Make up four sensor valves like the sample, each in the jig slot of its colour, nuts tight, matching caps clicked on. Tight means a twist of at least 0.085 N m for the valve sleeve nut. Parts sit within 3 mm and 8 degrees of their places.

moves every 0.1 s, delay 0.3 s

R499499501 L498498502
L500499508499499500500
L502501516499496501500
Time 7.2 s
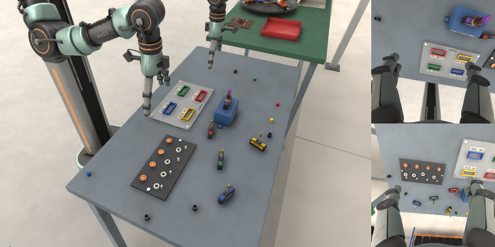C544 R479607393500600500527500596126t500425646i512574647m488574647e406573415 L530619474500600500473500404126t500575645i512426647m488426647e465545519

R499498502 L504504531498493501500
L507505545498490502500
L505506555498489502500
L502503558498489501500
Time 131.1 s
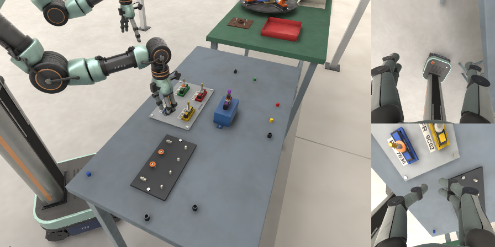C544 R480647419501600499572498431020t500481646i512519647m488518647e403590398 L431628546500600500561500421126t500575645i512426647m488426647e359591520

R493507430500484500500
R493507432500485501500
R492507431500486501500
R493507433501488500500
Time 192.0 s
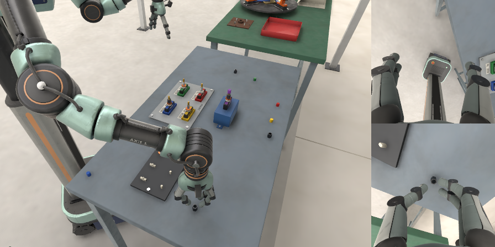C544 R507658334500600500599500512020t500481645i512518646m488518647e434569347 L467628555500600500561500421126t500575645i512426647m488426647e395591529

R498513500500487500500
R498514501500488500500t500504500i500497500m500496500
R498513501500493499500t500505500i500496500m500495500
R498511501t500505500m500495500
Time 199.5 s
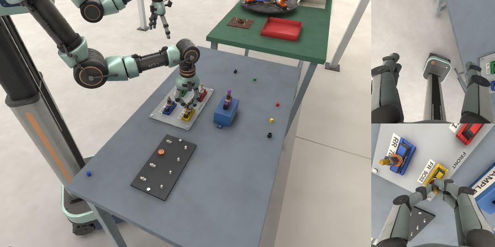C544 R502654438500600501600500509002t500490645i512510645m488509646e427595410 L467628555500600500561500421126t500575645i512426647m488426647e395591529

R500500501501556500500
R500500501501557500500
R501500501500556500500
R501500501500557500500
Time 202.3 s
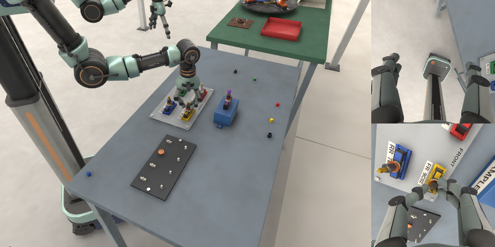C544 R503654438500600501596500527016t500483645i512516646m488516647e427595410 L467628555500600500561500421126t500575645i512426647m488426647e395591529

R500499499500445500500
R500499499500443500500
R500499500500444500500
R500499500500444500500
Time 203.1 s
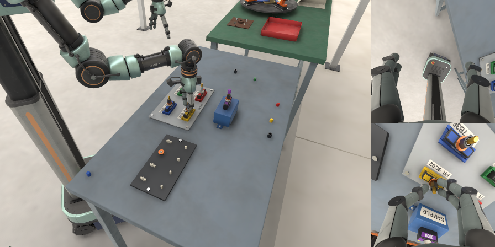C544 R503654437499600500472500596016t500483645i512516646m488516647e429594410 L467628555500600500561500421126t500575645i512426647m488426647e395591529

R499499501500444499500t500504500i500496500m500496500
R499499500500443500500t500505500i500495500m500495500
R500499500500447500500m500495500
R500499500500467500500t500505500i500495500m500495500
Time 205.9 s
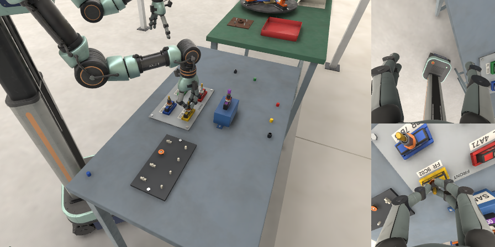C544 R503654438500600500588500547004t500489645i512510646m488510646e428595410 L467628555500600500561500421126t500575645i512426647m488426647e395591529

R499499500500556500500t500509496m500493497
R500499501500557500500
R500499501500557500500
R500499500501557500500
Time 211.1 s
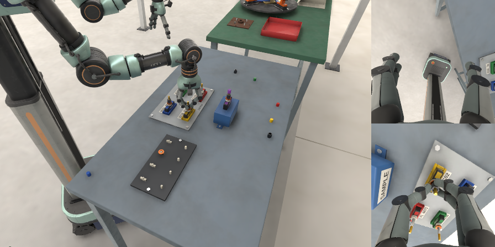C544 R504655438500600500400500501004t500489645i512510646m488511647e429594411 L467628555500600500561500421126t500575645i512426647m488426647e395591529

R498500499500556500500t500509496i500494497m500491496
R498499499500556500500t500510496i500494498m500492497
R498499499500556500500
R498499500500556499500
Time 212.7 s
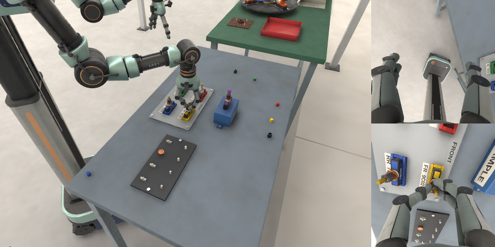C544 R503655438500600501597500475002t500490645i512509646m488510646e427595411 L467628555500600500561500421126t500575645i512426647m488426647e395591529

R500499500500557500500
R500500500500555500500
R500500500500556500500
R500499499500556499500
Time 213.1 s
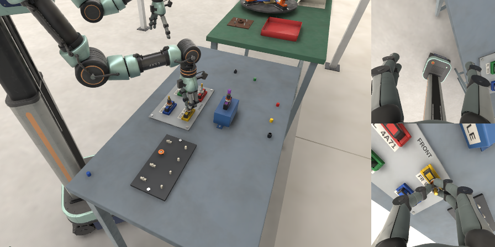C544 R503655438500600500535500406002t500490645i512509646m488510646e428594411 L467628555500600500561500421126t500575645i512426647m488426647e395591529

R500499499500557499500
R500500499500556500500
R500500499500555500500t500508497i500495498
R499499499500539500500t500503499i500498499m500496499
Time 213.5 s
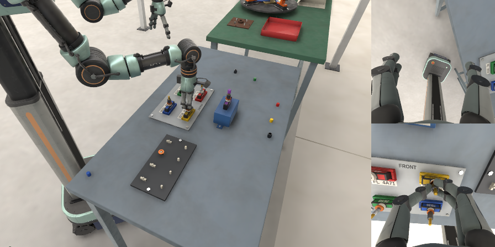C544 R504655438501600500453500412002t500490645i512509646m488510646e428594411 L467628555500600500561500421126t500575645i512426647m488426647e395591529

Rt500499500i500501500m500501500
R499499499500486500500t500499500i500502500m500502500
R499499500500460500500t500498500i500503500m500503500
R498499500500447500500t500497500i500504500m500504500
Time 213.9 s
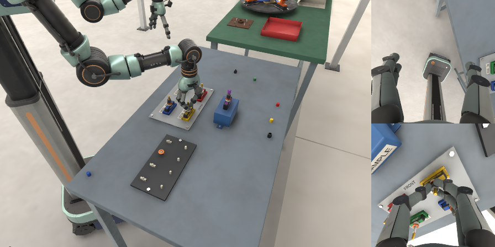C544 R504655438500600499414500450004t500489645i512509646m488511646e429594411 L467628555500600500561500421126t500575645i512426647m488426647e395591529

R498499500500445500500t500497499
R498499500500445500500
R498499500500444500500
R498499500500443500500t500499500i500502500
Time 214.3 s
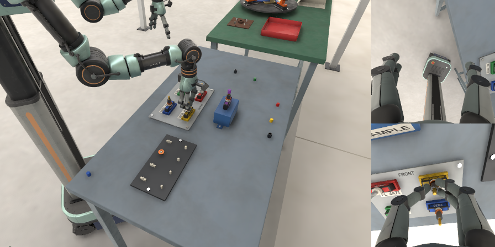C544 R503655438500600499467500406011t500486645i512513646m488515646e428594411 L467628555500600500561500421126t500575645i512426647m488426647e395591529

R498499500500443500500t500499501
R498499499500444500500t500499501
R498499499500443500500
R499499498500443500500t500499500
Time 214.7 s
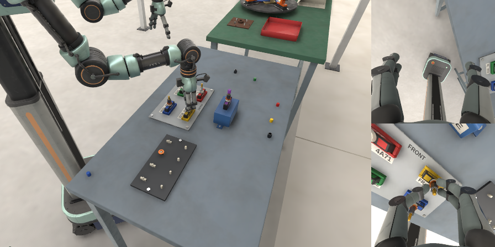C544 R503655438500600500548499412014t500484645i512515646m488516647e428594411 L467628555500600500561500421126t500575645i512426647m488426647e395591529

R499499498500443500500
R499499498500444500500
R499499498500445500500
R499499498500444500500
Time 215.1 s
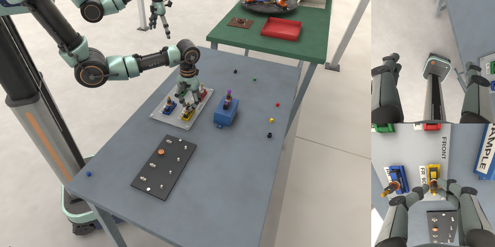C544 R503655438501600500595500469015t500483645i512515646m488516647e427595411 L467628555500600500561500421126t500575645i512426647m488426647e395591529

R500499499500445500500
R500499499500444500500
R500499499500443500500
R500499499500445500500
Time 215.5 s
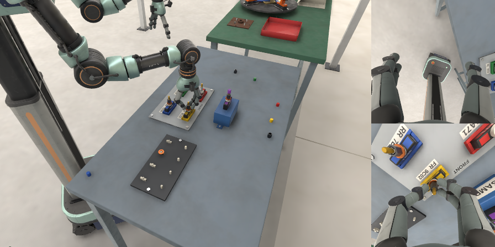C544 R503655438500600501587500550016t500483645i512515646m488516647e427595410 L467628555500600500561500421126t500575645i512426647m488426647e395591529

R500499499500445500500
R500499500500443500500
R500499500500444500500
R500499500500444500500
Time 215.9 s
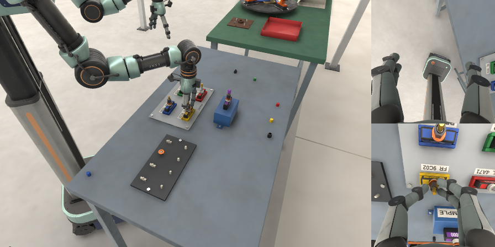C544 R503655437500600501520499598016t500483645i512516646m488516647e428594410 L467628555500600500561500421126t500575645i512426647m488426647e395591529

R500499500500443500500
R500499501500444499500
R500499501500444499500t500501500i500499500m500498500
R499499501499443500500t500505500i500496500m500495500
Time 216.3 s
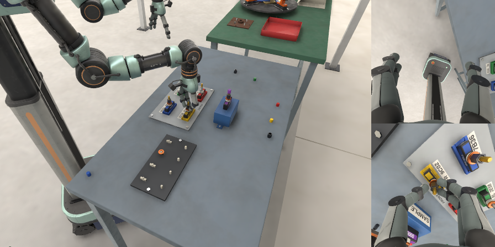C544 R504655437499600500440499580016t500483645i512516646m488516647e429594410 L467628555500600500561500421126t500575645i512426647m488426647e395591529

R499499501499444500500
R499499500500461500500t500505500i500496500m500495500
R499499499500483500500t500505500i500496500m500498500
R499499499t500502499i500498499m500498499
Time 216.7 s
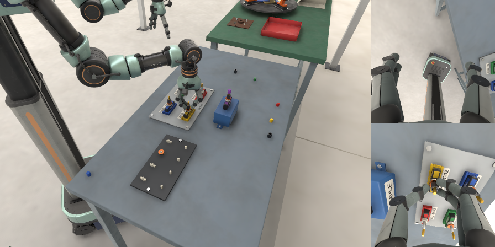C544 R504655438500600499400500498009t500486645i512513646m488512647e429594411 L467628555500600500561500421126t500575645i512426647m488426647e395591529

Rt500506497i500496498m500496498
Rt500510495i500493497m500492497
R499499499501517500500i500492497
R499500499501540500500t500510496i500492497
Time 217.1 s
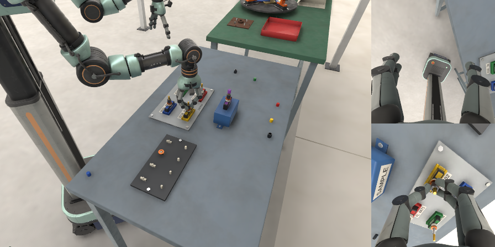C544 R504655438500600499401500483007t500487646i512512647m488511647e429594411 L467628555500600500561500421126t500575645i512426647m488426647e395591529

R499500498500552500500i500491497
R499499498500555500500
R499499498500557500500
R499499499500557500500
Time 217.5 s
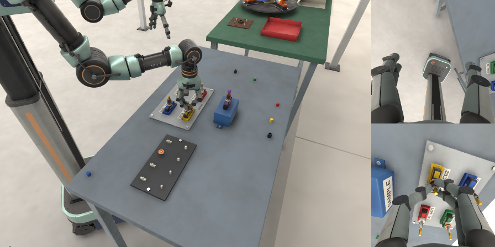C544 R504655438499600500405499531002t500490644i512510646m488508646e429594411 L467628555500600500561500421126t500575645i512426647m488426647e395591529

R498499499500556500500
R498499500500557500500
R498499500500556500500
R498499500500555500500
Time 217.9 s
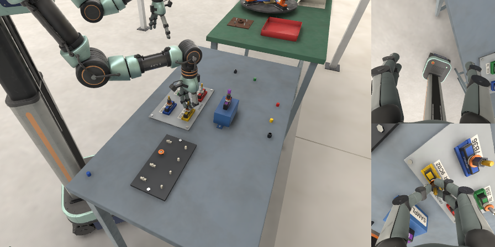C544 R503655437499600500461500592002t500490645i512510646m488508646e429594410 L467628555500600500561500421126t500575645i512426647m488426647e395591529

R498499500500556500500
R498499500500557500500
R498499500500556500500
R498499501500555500500
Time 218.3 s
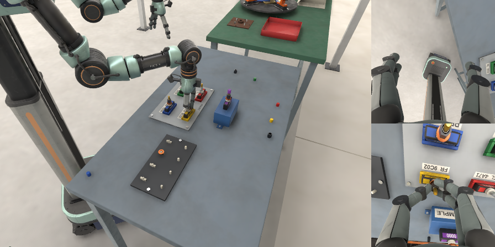C544 R503655437500600500543500590002t500490645i512510646m488508646e428594410 L467628555500600500561500421126t500575645i512426647m488426647e395591529

R499499501500556499500
R499499501500557499500
R499499500500557500500
R499499500500558500500
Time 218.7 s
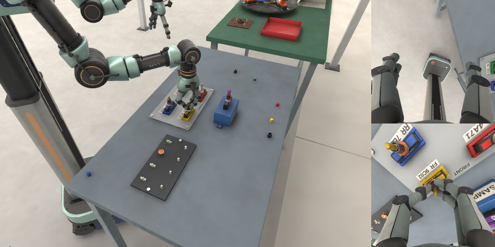C544 R503655438500600500596500527002t500490645i512510646m488508646e428595411 L467628555500600500561500421126t500575645i512426647m488426647e395591529

R500499500500556500500
R500499501501556500500
R500499501500557499500
R500499500500557499500
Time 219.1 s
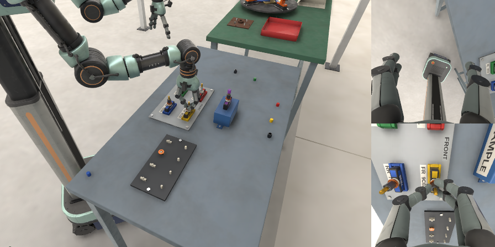C544 R503655438500600500584500446002t500490645i512510646m488509646e428594411 L467628555500600500561500421126t500575645i512426647m488426647e395591529

R500499500500557500500
R500499500500557500500
R501500499500556500500
R500500499501556500500
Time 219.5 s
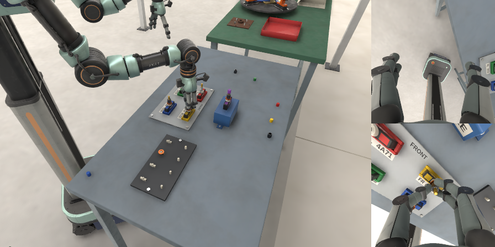C544 R503655438500600500515500401002t500490645i512510646m488509646e428594411 L467628555500600500561500421126t500575645i512426647m488426647e395591529

R500499499500557500500
R500499498500555500500t500508497i500493497
R500499499500540500500t500504499i500497499m500497499
R499499499t500499500i500501500m500501500
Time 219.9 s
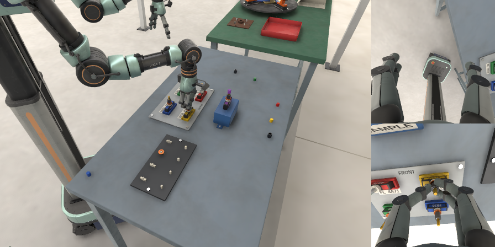C544 R504655438500600500436500423002t500490645i512510646m488509646e429594411 L467628555500600500561500421126t500575645i512426647m488426647e395591529

R499499500500485499500t500498500i500502500m500502500
R498499500500459499500t500497500i500503500m500503500
R498499500500445500500t500497500i500504500m500504500
R498499500500442500500t500498499m500504500
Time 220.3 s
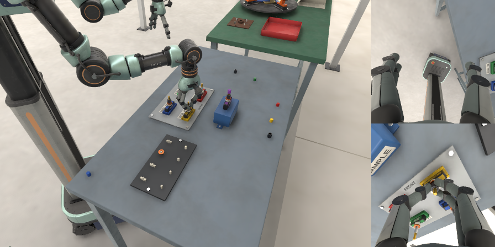C544 R504655438500600500415500447004t500488645i512511646m488509646e429594411 L467628555500600500561500421126t500575645i512426647m488426647e395591529

R498499500500442500500m500503500
R498499500500441500500m500501500
R498499499500442500500t500499500m500502500
R498499499500443500500
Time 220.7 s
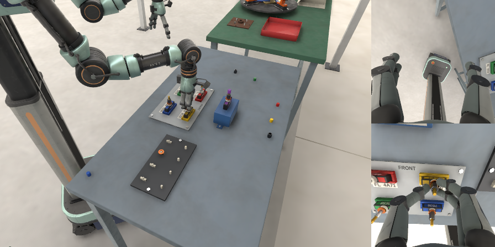C544 R503655438500600500478500402011t500485645i512515646m488513646e428594411 L467628555500600500561500421126t500575645i512426647m488426647e395591529

R498499499500441500500t500499501
R498499499500442500500t500499501i500501500
R499499498500443500500t500499501m500501501
R499499498500443500500
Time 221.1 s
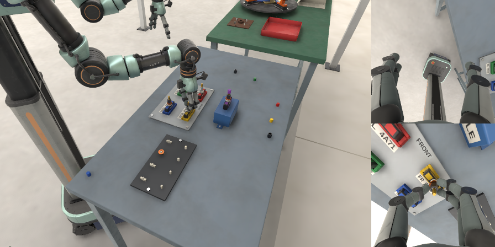C544 R503655438500600500570500429014t500484645i512515646m488515646e428594411 L467628555500600500561500421126t500575645i512426647m488426647e395591529

R499499498500443500500
R499499499500442500500
R500499499500443500500
R500499499500442500500
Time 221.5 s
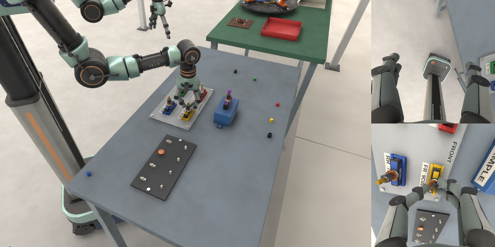C544 R503655438500600500600500496015t500483646i512516646m488516647e428594411 L467628555500600500561500421126t500575645i512426647m488426647e395591529

R500499498500443500500
R500499499500442500500
R500499499500441500500
R500499500500441500500
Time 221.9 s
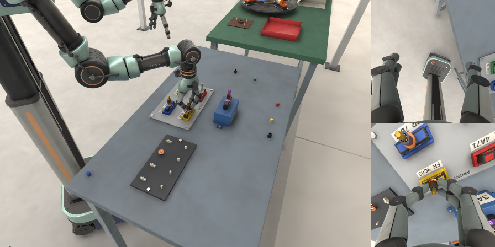C544 R503655437500600500560500580016t500483646i512516646m488516647e428594410 L467628555500600500561500421126t500575645i512426647m488426647e395591529

R500499500500442500500
R500499500500443500500t500502500i500499501m500498500
R500499500500443500500t500505500i500496501m500494500
R500499500500443500500t500505500i500495500
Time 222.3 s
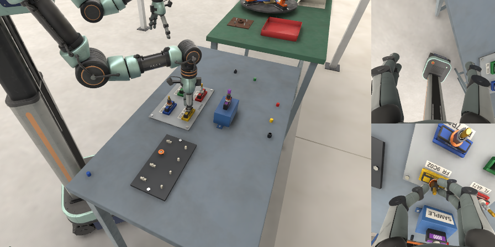C544 R503655437499600500476500597016t500483646i512516646m488516647e429594410 L467628555500600500561500421126t500575645i512426647m488426647e395591529

R500499500500459500500t500505500i500494500m500494500
R499499500500482500500t500506500i500493500m500494500
R499499500t500501500m500499500
Rt500502499i500495499m500497499
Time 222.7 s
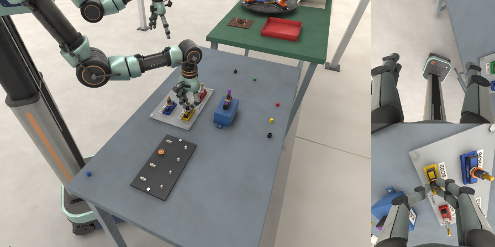C544 R504655437499600500416500554006t500488646i512512647m488511647e429594411 L467628555500600500561500421126t500575645i512426647m488426647e395591529

Rt500507497i500495497m500494497
Rt500511495i500493496m500492496
R499500499500516499500t500516492i500490495m500488495
R499500499500539499500t500519491i500487494m500486494
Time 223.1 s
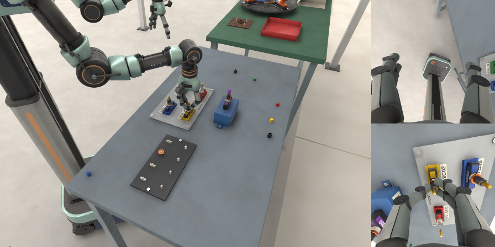C544 R504655438499600500414500551004t500488646i512509648m488509647e429594411 L467628555500600500561500421126t500575645i512426647m488426647e395591529

R498499499500547500500t500518491
R498499499500542500500
R499499499500536500500
R499499499501534500500
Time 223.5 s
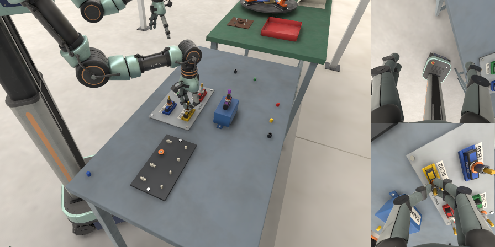C544 R504655437500600500445500584001t500491645i512509647m488509647e429594411 L467628555500600500561500421126t500575645i512426647m488426647e395591529

R498499500501534500500
R498499500500534500500
R498499500500534500500
R498499500500534500500
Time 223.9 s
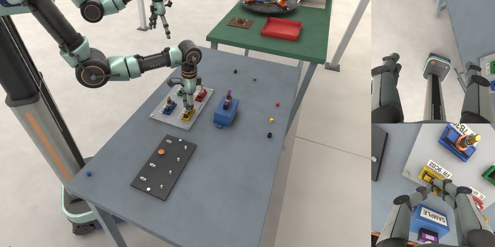C544 R503655437500600501496499600001t500491645i512509647m488509647e428594410 L467628555500600500561500421126t500575645i512426647m488426647e395591529

R498499500500534500500
R499499500500535500500
R499499500500534500500
R499499500500534500500
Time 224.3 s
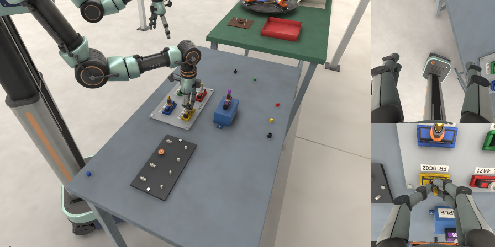C544 R503655437500600501546500589001t500491645i512509647m488509647e428594410 L467628555500600500561500421126t500575645i512426647m488426647e395591529

R499499500500534500500
R499500500500534500500
R499500500500534500500
R499499500500535500500
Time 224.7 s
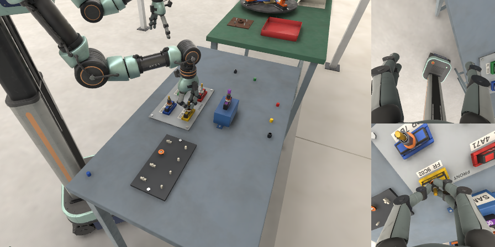C544 R503655438500600501580500560001t500491645i512509647m488509647e428594410 L467628555500600500561500421126t500575645i512426647m488426647e395591529

R499499501500534500500
R499499501500535499500
R499499500500535499500
R499499500500535500500
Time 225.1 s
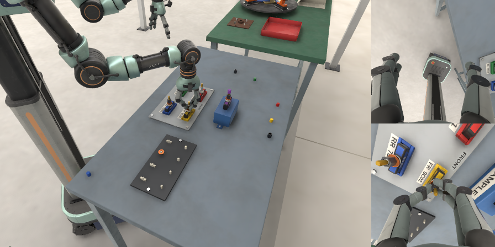C544 R503655438500600501599500512001t500491645i512508646m488509647e428594410 L467628555500600500561500421126t500575645i512426647m488426647e395591529

R499499500500534500500
R500499500500534500500
R500499500500535500500
R499499500500535500500
